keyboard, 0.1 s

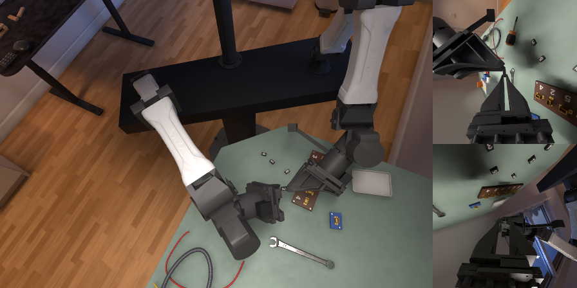R 57 627 137, 84 45 30, -6 -48 88, 22. L 92 628 145, -63 46 -63, 15 86 48, 5. Camera 738, -14 90 40, 99 16 0

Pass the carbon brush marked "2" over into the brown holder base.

R> a15 f1 k1 e1 j1 z10 L> d4 w1 i2 q2 l2 x2
